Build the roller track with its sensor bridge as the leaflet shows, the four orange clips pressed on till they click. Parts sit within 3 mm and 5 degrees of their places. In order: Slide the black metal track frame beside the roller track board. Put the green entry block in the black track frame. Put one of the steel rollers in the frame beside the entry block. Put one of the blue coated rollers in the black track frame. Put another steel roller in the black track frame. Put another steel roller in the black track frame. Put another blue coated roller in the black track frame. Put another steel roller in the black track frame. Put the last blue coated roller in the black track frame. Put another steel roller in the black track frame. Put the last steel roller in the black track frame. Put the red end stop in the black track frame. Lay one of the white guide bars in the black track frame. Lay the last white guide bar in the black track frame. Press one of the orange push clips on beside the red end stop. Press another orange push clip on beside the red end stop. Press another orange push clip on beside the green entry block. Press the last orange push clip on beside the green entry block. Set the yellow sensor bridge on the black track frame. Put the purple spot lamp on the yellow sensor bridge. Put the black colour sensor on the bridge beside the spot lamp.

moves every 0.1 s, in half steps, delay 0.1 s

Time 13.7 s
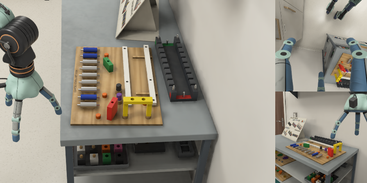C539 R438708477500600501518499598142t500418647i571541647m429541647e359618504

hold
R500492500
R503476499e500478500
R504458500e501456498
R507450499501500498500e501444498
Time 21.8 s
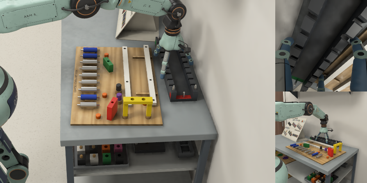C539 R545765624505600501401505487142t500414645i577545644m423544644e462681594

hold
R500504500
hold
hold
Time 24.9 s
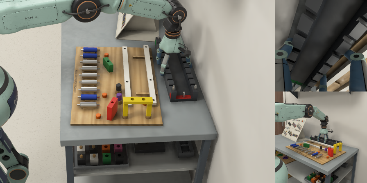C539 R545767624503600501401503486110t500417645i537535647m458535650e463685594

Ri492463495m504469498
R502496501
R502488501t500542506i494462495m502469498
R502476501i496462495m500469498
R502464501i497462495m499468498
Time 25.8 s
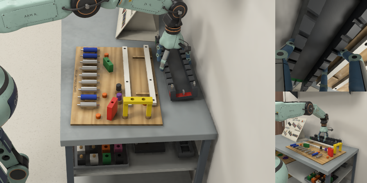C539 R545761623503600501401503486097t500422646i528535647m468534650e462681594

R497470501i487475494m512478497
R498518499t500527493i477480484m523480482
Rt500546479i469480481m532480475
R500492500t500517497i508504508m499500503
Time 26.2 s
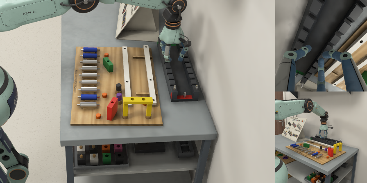C539 R545758624505600501401505487017t500467648i505503636m491505640e461676594

Rt500501502i511509512
Rt500495505i509509510m493507508
Rt500503502i502502504m500501503
R502500501t500510500i498499501m503499501
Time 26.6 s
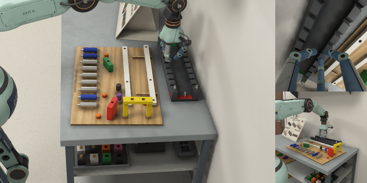C539 R545756624505600501401505487018t500481647i513507646m485508646e461676594

Rt500512500i496498500m504498500
Rt500510500i495497500m505498500
Rt500507500m505497500
R497500501t500493500i506503500m496503500
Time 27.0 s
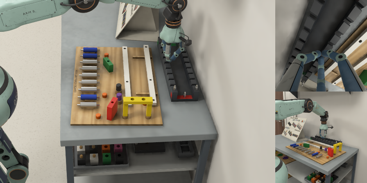C539 R545756624505600501401505487003t500493647i508505647m490506647e461676594

R488502508501502503500t500477500i517510500m484509500
R481506516500502506500i518510500m482510500
R479518520499502508500t500484499
R481528516500502506500
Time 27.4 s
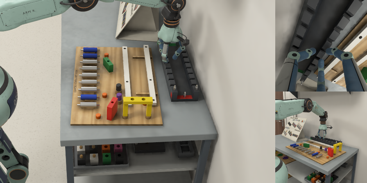C539 R542757626502600501401502488037t500473647i523513647m477513647e461675595

R490528509
R497522501
R500514500
hold
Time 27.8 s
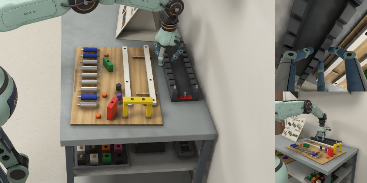C539 R540762628500600501401500488046t500469646i527515647m473515647e461678596

R500500500
hold
Rt500507500i493496499m507496499
Rt500511500i489494499m511494499
Rt500511501i489494500m511494500
Rt500512500i490494500m510494500
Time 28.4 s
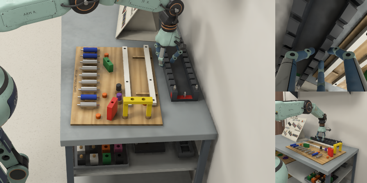C539 R540762628500600501401500488035t500474646i522513647m478513647e461678596

Rt500503500i495497500m505497500
Rt500511494i488492492m512492492
Rt500520488i477485483m523486483
Rt500527483i471481476m529482476
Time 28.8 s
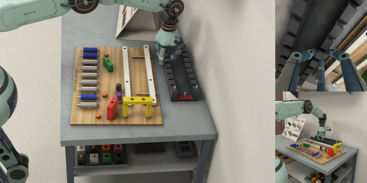C539 R540762628500600501401500488021t500479647i513510646m486510646e461678596

Ri479482483m520483483
Rt500528483i484481486m514481487
Rt500527485i485480486
Ri486480486m513480487
R498498499
R496498494
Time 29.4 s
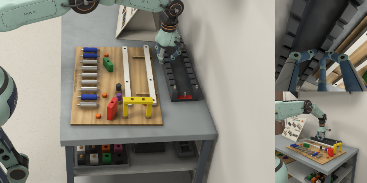C539 R540763628500600501401500488013t500480646i506510642m494510642e461678596

R492498488t500528484i487479486m512479488
R487498480
R481498473i489480488m511480488
R480498470
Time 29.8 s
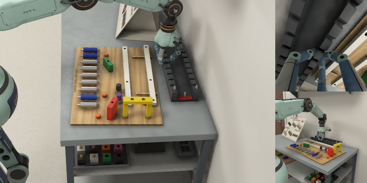C539 R539763626501600501401501488012t500478647i506508642m494508642e460674595

R481498473499498502500
R481500477t500530482i490480488m509480489
R479500483
R477500487t500531482i491480488m508480489
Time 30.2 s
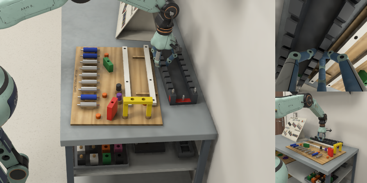C539 R535762621500600501401501487012t500477647i506507643m494507642e459665592

R478500489i491481489m507481490
R478500491i492481490m506481491
R477500493
R478500496t500533481i494481490m506481491
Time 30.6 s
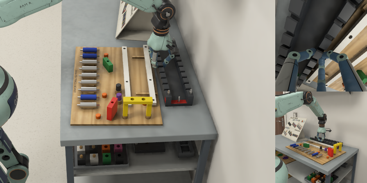C539 R532762620501600501401501487011t500476647i506505643m493505642e457660592

R480500496
Ri496481491m505482492
hold
hold
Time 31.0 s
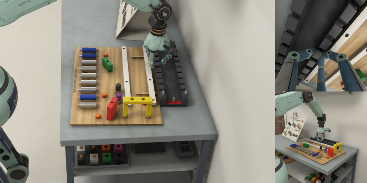C539 R529762619501600501401501487012t500475647i506505642m493504643e456659592

R490500498
R484500496
R478500496t500535480i497481492
R472500495
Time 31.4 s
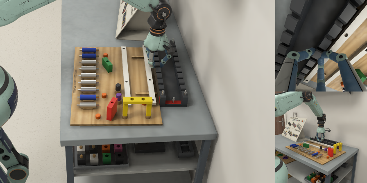C539 R529762619501600501401501488012t500474647i506504642m493503643e456658592

R469500496
R469500496
R472500495
R472500495
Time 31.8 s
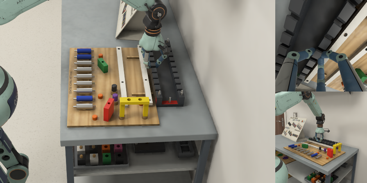C539 R524762618501600501401501487012t500474647i506504643m493504643e454653591

R474500496
R475500497
R479500498
R484500498t500536479i497483492m504483492
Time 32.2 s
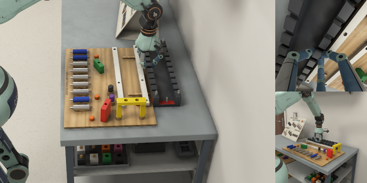C539 R520762618501600501401501487012t500474647i506504643m493504643e452651591

hold
R490500498
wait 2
R486500499
R482500497
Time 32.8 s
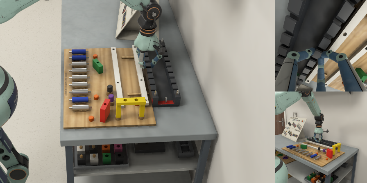C539 R520762618501600501401501487012t500474647i507503643m493503643e452650591

hold
R490500498
R496500499
R502500501
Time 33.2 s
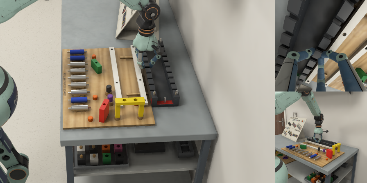C539 R518762618500600501401501487012t500474647i507504643m493504643e451649591

R508500501
R513500501
R514500501
R514500501
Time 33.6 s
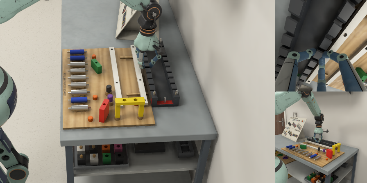C539 R519762618499600501401499487012t500477646i507507643m493507643e452651591

R513500501
hold
hold
hold
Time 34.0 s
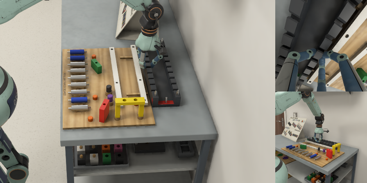C539 R521762618499600501401499487012t500477646i507507643m493507643e453652591

R508500501
R513500501
R514500501
R513500501
Rt500533480i496479491m504479491
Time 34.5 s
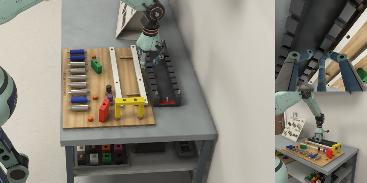C539 R522762618499600501401499487012t500478646i507507643m493507643e453653591

hold
hold
R500500500500500500500
hold
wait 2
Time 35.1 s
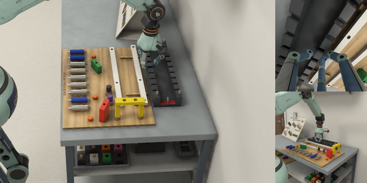C539 R522762618499600501401499488012t500477646i507507643m493507643e454653591

Rt500529484i493485492m507486492
Rt500513495i498492498m502493498
Rt500499500i501500500m499500500
Rt500497500i503501500m497501500
Rt500496500i505502500m496502500
Rt500490500i517507502m483507502
Rt500490500i521508503m479508503
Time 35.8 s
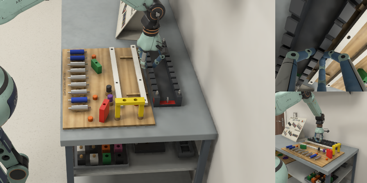C539 R522762618499600501401499487024t500472647i512510644m488510644e454653591

Rt500496500i516506503m483506503
Rt500502500i507503501m493503501
hold
hold
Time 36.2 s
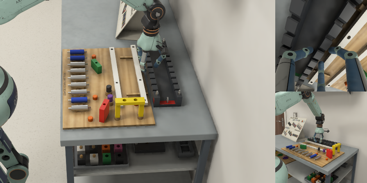C539 R522762618499600501401499487048t500468647i527516646m473516646e454653591

R502488501
R504472501499500497500
R496460500499512497500
R481458499498530499500
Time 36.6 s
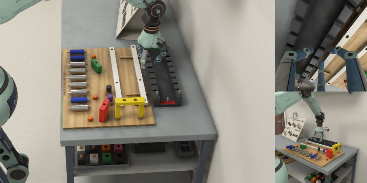C539 R522757618500600500400500491046t500469647i527516646m473516646e452650591

R468464500496548499500
R459476501497562497500
R457484500497568497500
R457488500497568497500
